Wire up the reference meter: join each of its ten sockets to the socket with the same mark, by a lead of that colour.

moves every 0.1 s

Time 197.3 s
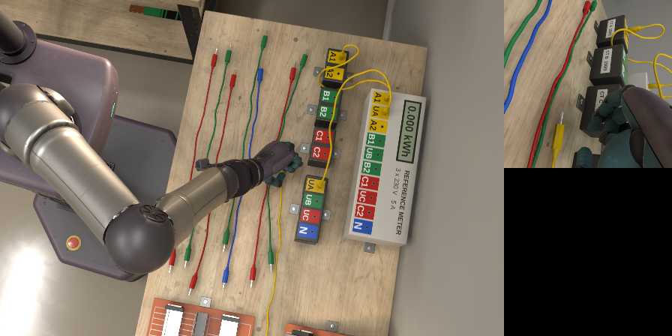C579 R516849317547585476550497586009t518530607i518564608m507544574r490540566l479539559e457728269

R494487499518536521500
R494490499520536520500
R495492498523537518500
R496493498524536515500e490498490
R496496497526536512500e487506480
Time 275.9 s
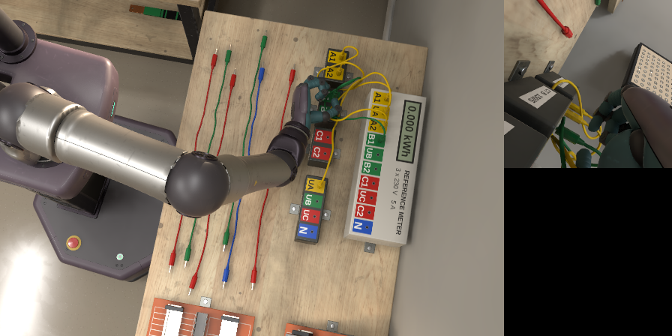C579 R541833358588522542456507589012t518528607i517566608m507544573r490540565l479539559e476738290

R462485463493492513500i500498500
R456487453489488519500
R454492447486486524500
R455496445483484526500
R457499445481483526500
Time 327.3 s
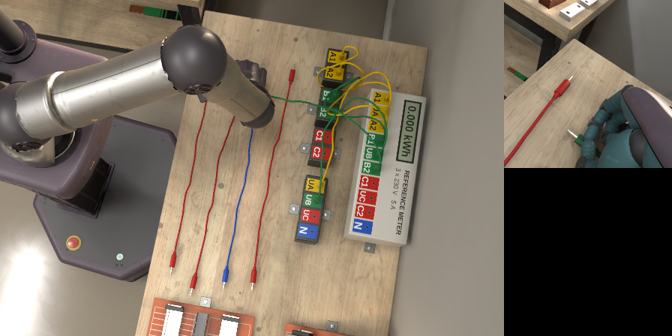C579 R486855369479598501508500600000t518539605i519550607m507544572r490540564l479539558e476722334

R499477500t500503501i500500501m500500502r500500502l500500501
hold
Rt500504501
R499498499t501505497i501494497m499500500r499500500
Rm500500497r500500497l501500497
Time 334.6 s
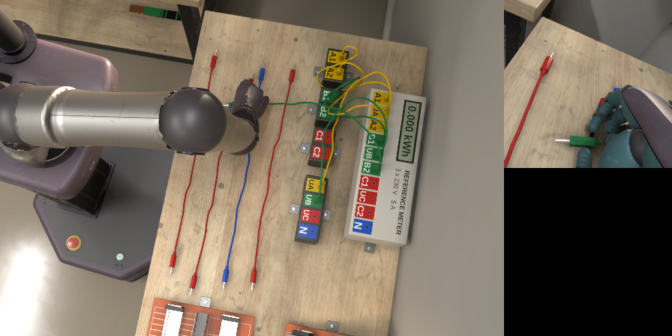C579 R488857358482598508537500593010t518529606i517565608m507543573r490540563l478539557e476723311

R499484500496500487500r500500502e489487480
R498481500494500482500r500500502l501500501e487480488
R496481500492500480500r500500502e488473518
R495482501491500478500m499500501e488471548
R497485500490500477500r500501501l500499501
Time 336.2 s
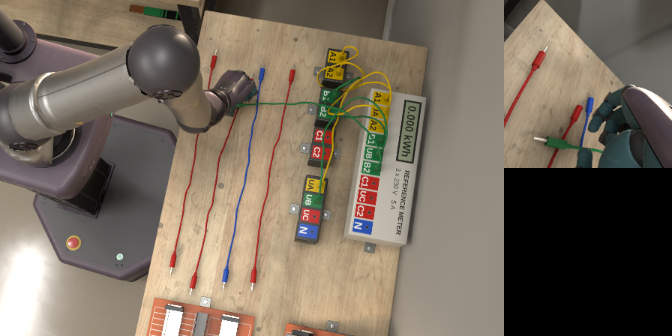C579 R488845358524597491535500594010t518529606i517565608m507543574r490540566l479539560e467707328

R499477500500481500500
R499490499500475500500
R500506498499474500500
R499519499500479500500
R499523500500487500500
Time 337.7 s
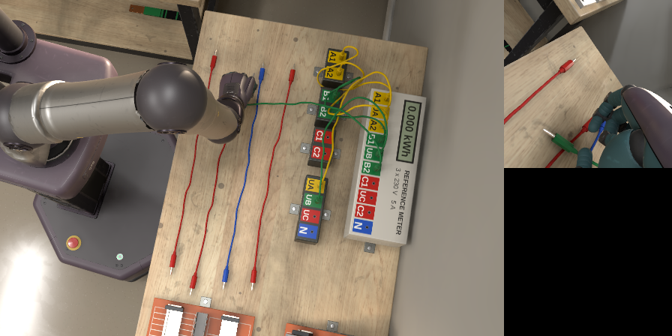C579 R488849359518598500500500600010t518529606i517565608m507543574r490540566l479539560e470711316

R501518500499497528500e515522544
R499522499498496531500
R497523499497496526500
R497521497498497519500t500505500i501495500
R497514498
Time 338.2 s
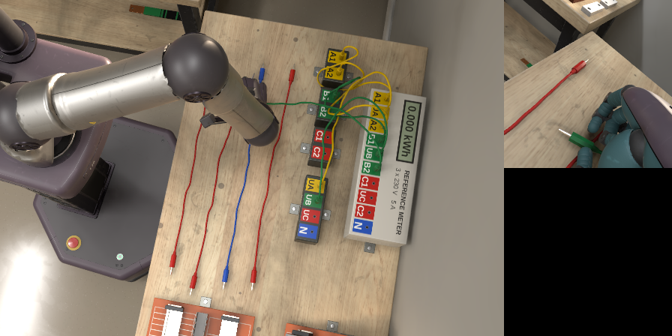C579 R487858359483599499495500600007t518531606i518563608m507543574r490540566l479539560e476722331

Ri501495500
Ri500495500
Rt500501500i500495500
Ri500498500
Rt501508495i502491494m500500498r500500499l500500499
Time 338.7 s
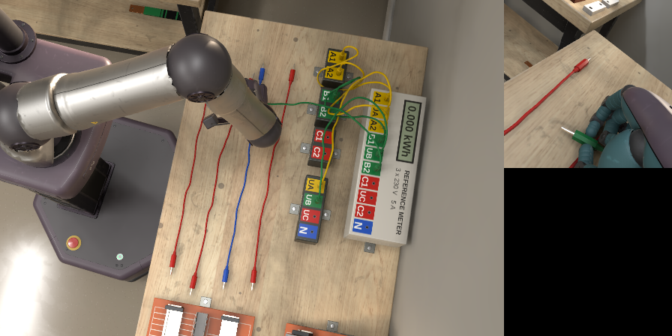C579 R487859359481598499494500600002t518534607i518558608m507543574r490540566l479539560e477725332

Rt502519488i504483487m500500497r500500497l501500497
R499497499t504525483i506478482m500500497
R499489499t503523484i505478483m500500497r500500497l501501497
R499479499t504525483i506476482m500500497r500500497l501501497
R499472500m500500497
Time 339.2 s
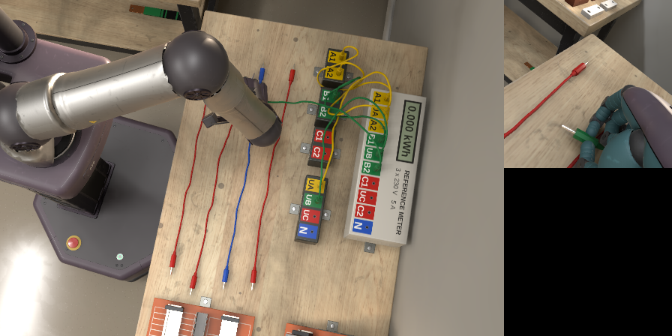C579 R487855359481598499495500600000t518537605i519557607m507543570r490540561l479540555e476722332

R499472500m500500497r500500497l500500498
R499480500m500500497r500500497l500500498
R499489499500500501500
Rm500500497r499501498l500501498
hold
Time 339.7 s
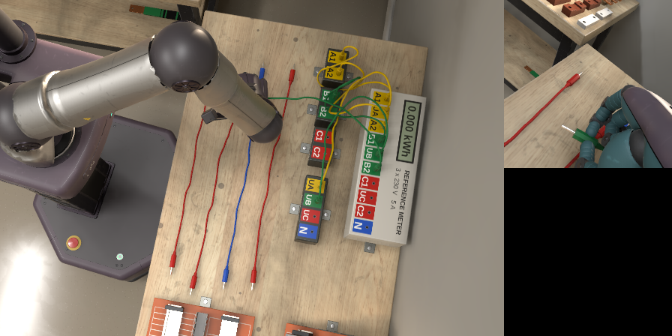C579 R487849359480598499495500600000t518537605i519556608m507543565r490541558l479540552e473716333

hold
Ri506476480m500501498r500501498l500501499
hold
R500496499500500499500
R503487499500499497500m500501499r500502499
R509475498500498490500
R522463496502495480500
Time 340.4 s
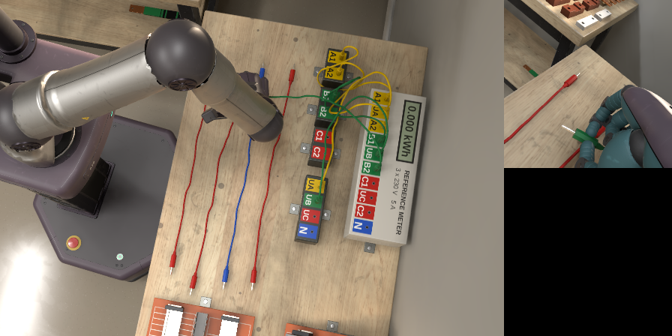C579 R488847358482598499494500600000t518537605i519556608m507545563r490543556l478542551e471713333

R533457494503493469500
R543458492505491461500e474465466
R547464491506489457500
R548471490507489457500
R547476490508489458500
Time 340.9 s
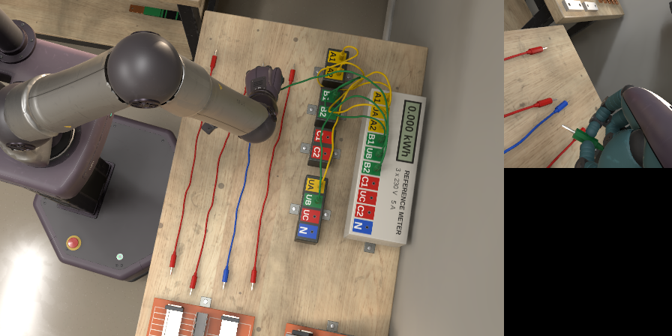C579 R507830356534594506481501598000t518537605i519556608m507545562r490543556l478542551e461701321

R547480490509489459500
R547483490511489458500
R550486490513489457500
R551490489514488456500
R550495489515489457500
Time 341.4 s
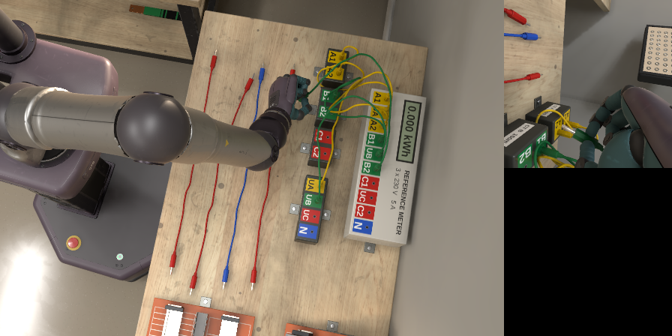C579 R529822353577558526467502594000t518537605i519556608m507545562r490543556l478542551e465709302

R544501490514490462500
R533508493511492471500
R521511495508494480500t503526481i506474480
R510509497
hold
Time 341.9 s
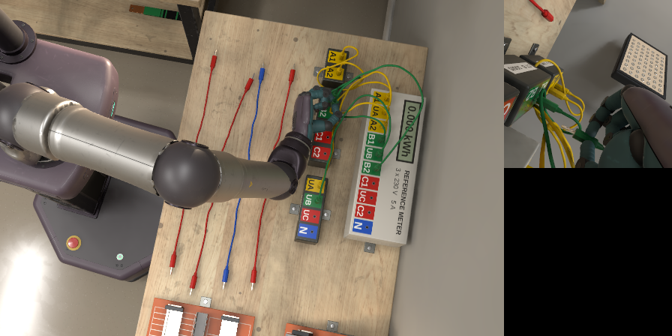C579 R543824350589520541458503590000t518537606i519557608m507545562r490543556l478542551e473729292

hold
hold
hold
hold
hold
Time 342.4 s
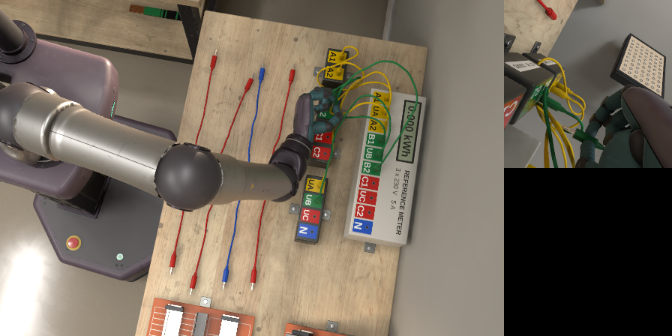C579 R543824350589518541457504590000t518538606i519557608m507545562r490543556l478542551e473730292

hold
hold
R499503500
R499508500
R499516500501500500500
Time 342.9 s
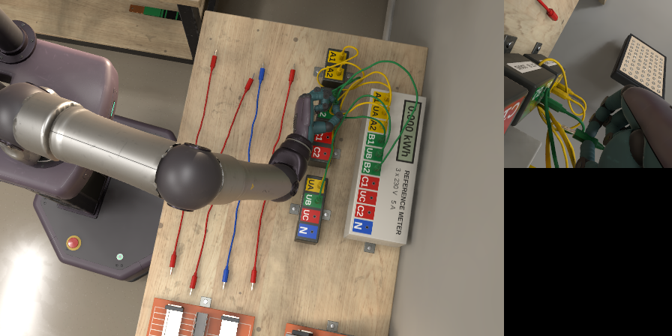C579 R543825350589519541457504590000t518538606i519557608m507545562r490543556l478542551e474731292

R499522500
R499523499501500501500
R499520499
R498515499
R499510500
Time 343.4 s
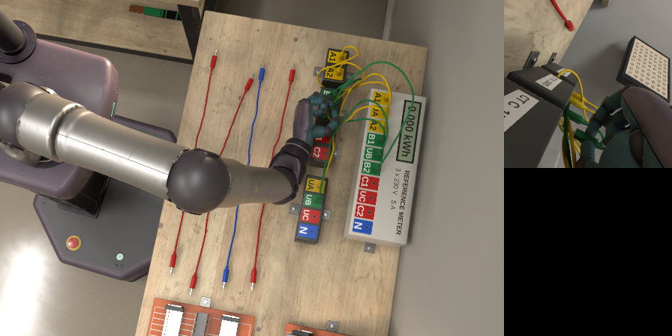C579 R543833350589519542457502590000t518538606i519557608m507545562r490543556l478542551e476739291

R499506500
hold
hold
hold
hold
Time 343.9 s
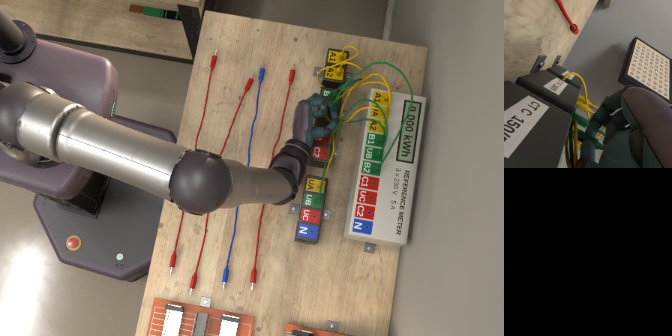C579 R543835350589519542457502590000t518538606i519557608m507545562r490543556l478542551e477740292

R499500500
R499502500
R499505500
R499507500
R498510499
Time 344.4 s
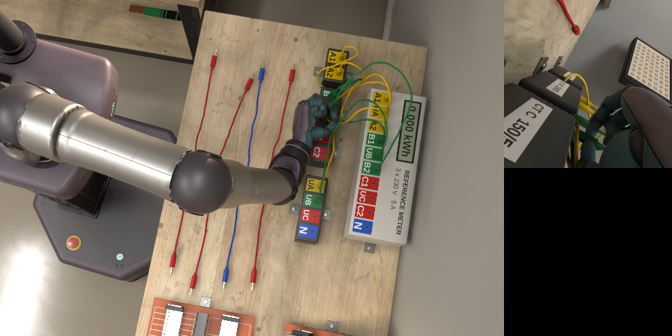C579 R543836350589519542457502590000t517538606i519557608m507545562r490543556l478542551e477741292

R498512499t505526480i507473478
R499513499
R498513499
R498514499
R498514499
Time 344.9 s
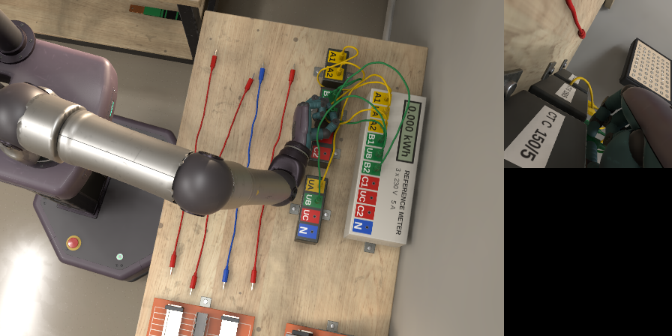C579 R543839350589519542457502590000t515538606i518557608m507545562r490543556l478542551e478744292

R498510500
R498503499
R499497500
R499496500
hold
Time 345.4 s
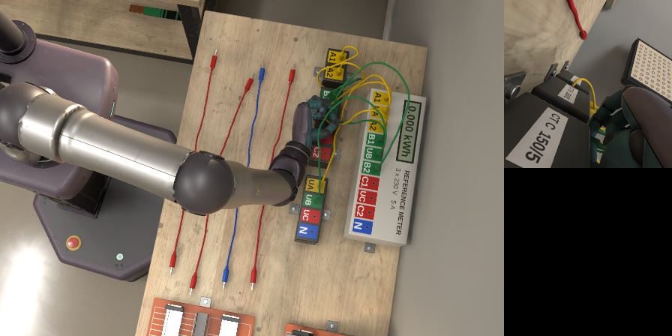C579 R543839350589520542457502590000t516538606i518557608m507545562r490543556l478542551e478744292

hold
hold
hold
hold
hold
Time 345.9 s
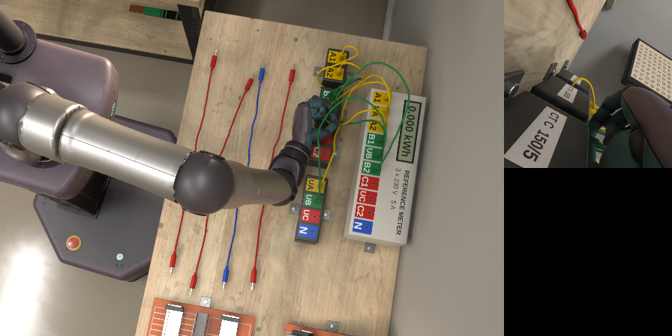C579 R543839350589519542457502590000t517538606i518557608m507545562r490543556l478542551e478744292

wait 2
R499499499
R498501499
R498503499
R498504499
hold
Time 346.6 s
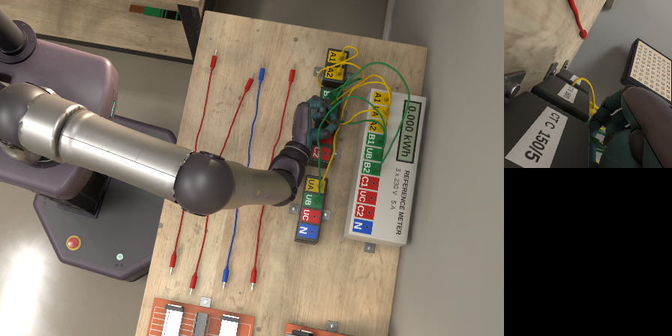C579 R543839350589519542457502590000t516538606i518557608m507545562r490543556l478542551e478744292

R499501499
R499499499t506525481i507473479
Rt504519487i505480485m500499503r500499502l500499501
R498499499t502505497i501494495m500499506r500497506l501499503
Rt501493501i499506499m500499510r500498507l501498507
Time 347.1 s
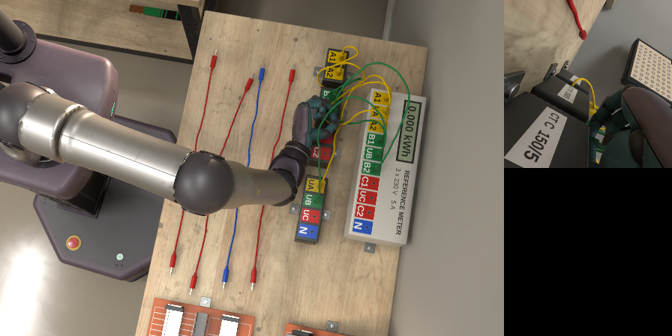C579 R543839350589519542457502590000t516537606i518557608m507544565r490542558l478541552e478744292

R496498498t501491502i499508499m499499509r500499505l500499505
R490494493500499501500t501490503i499508500
R483489486499498503500t501495500m500500502r500500502l500500502
R474485472496494508500t500499499i500501500m500500501l501499502
R467484459492491513500t500501499i500499500r500500502l500500502
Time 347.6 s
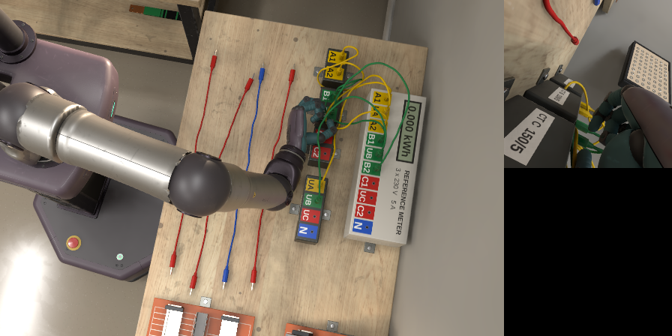C579 R539837346587523543455502589012t518528607i517566608m506543574r490541564l479539558e476739290

R464485447488486519500r500500502l500500501
R464488440485484523500t500501500l500500501
R467492437482482525500r500499501
R469495437480482525500
R472498439479481524500
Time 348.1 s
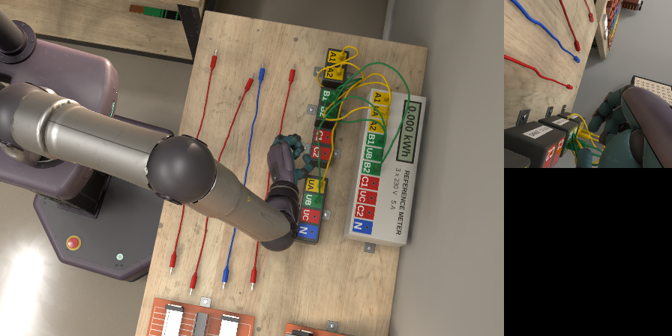C579 R523834324565555552436502577010t517529607i517565608m506543574r490540566l479539560e472724294

R474499440478481523500e504497515
R476501441477481522500
R476503441475481520500
R477505442474481519500
R478506443473481517500
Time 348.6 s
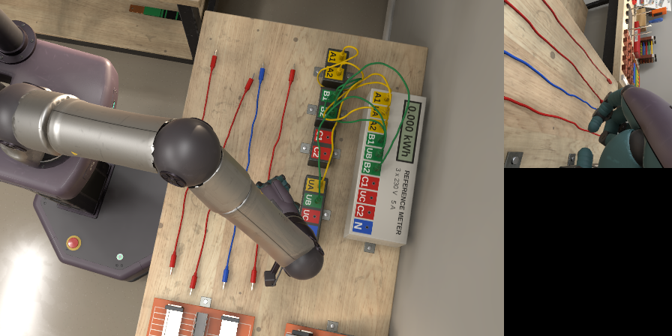C579 R513835302534583544420501559010t518529607i517565608m506543574r490540566l479539560e474724301

R479508443472481516500e516520532
R479509444471481514500e519526544
R479512445470481513500e521535552
R480513446470481511500e520543557
R482517448471481510500e517552557
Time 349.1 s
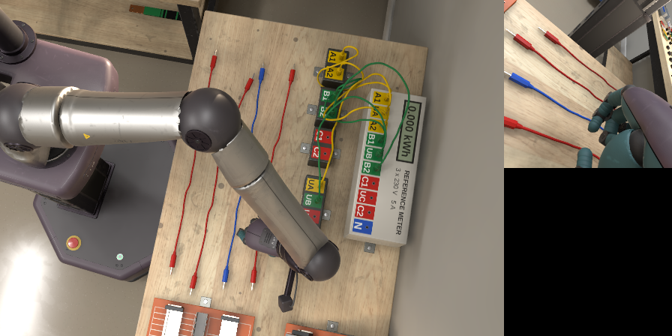C579 R501840276504599510406501534010t518529607i517565608m506543574r490540566l479539560e481734316

R484519451473482508500e513557552
R487521462478486505500e508550540
R491520473484490503500
R495515485491494501500
hold
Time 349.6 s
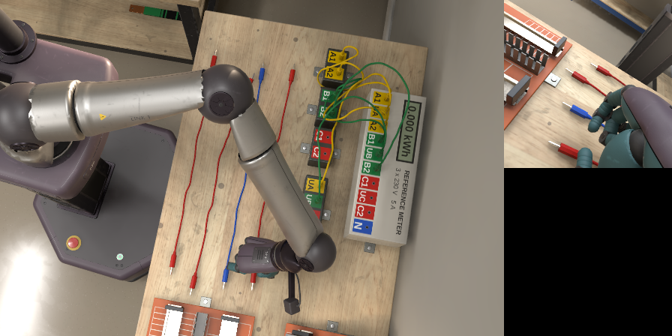C579 R496848260497598482401500516010t518529607i517565608m506543574r490540566l479539560e485752331

hold
hold
hold
R499504500499499500500
R499509500
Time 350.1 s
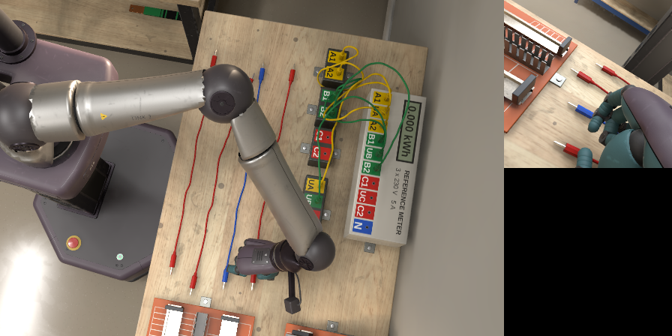C579 R496850259497598480401500515010t518529607i517565608m506543574r490540566l479539560e485753331

R500518501499498500500
R500525501499498500500
R500525501
R499521500
R499513500
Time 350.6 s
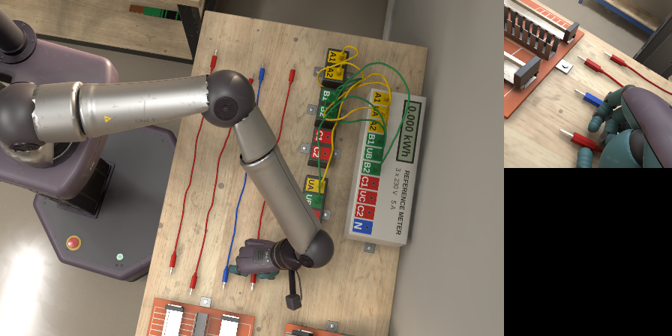C579 R497858260497598479401500513010t518529607i517565608m506543574r490540566l479539560e486759331

hold
hold
Rt500504500i501495500
hold
Rt500504500i500495500
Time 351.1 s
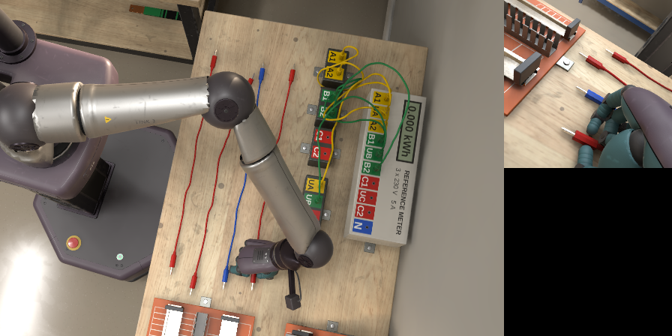C579 R496860260497598479401500513005t518533607i518561608m506543574r490540566l479539560e486760331

Ri500495500
Rt500502500i500495500
Ri501495500
Rt501502498i501496498
Rt502514492i503487491m500500498r500500498l500500498
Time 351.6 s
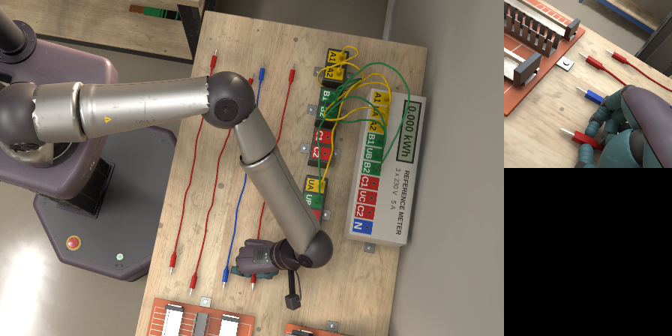C579 R496859260497598479401500513001t518534607i519557608m506543574r490540566l479539560e486760331

Rt503523484i505479483m500500497r500500497l501500497
Rt503525482i505478482m500500497
R499498499t503525482i506476481m500500497r500500497l501501497
R499490499t503525483m500500497r500500497
R499480499m500500497l500500498
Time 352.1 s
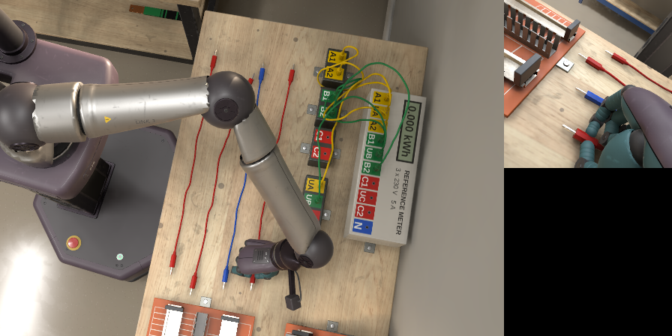C579 R496858260497598479401500513000t518537605i519556608m506543569r490540561l479540555e486760331

R499472500m500500497r500500497l500500498
R499471500e498484508
R499478500i506475480m500500497r500501497l500501498e498492509
Re499497505
Rm500500497l500501498
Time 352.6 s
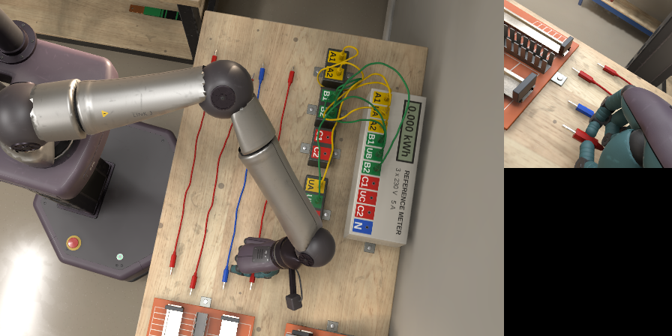C579 R496849260497598479401500513000t518537606i519556608m506543565r490541558l479540553e485755334

Rm500501498r499501498
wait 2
Rm500501499r500502499l500501499
R499498500
R501488500502503497500
R503476502504507494500
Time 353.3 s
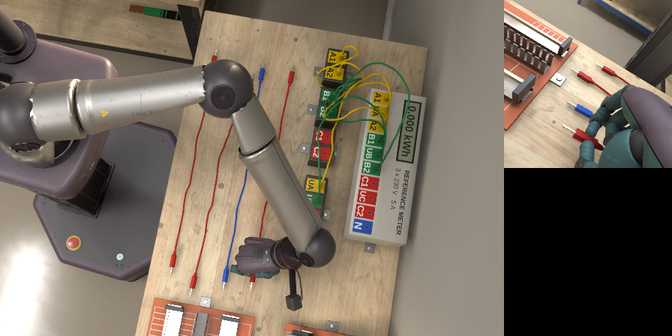C579 R497848260498598480401501514000t518537606i519556608m506545563r490543556l478542551e485754334

R510460507510515487500
R517450514516522482500
R528447521522526476500
R535450526525527474500
R542454531528525472500
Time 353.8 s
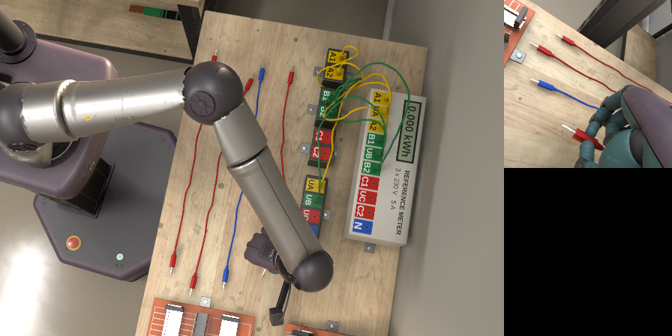C579 R508829268523597500414521546000t518537606i519556608m506545563r490543556l478542551e481734325

R547459536530524472500
R552463540532522471500
R556467543534519471500
R559472545534516471500
R561477547534513472500
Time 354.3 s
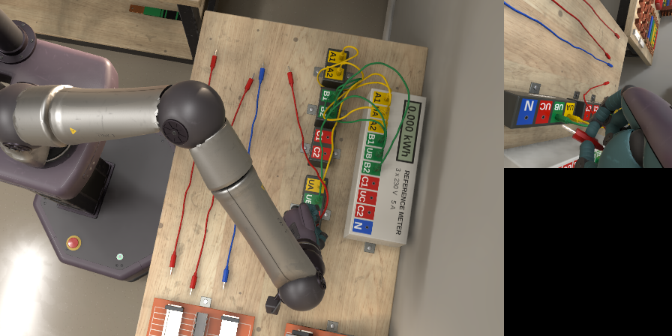C579 R532814285563573527441522578000t518537606i519556608m506545563r490543556l478542551e475721313

R563483548533510472500
R563489549532507472500
R561498547529503472500
R556508543526501474500
R543517533519500479500
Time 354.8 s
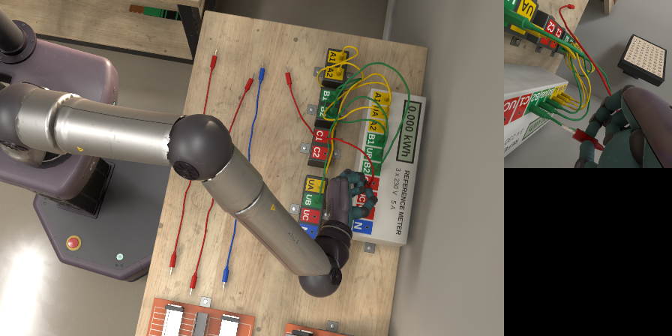C579 R558811304585530543453508588000t518537606i519556608m506545563r490543556l478542551e477730303

R528521522513499486500
R513517511
R504510505
hold
hold
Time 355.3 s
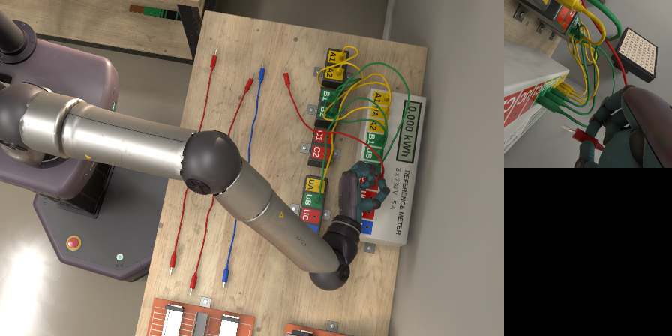C579 R564815308587519546452505588000t518537606i519556608m506545563r490543556l478542551e480742300

hold
hold
hold
Rt503524483i506475478
hold
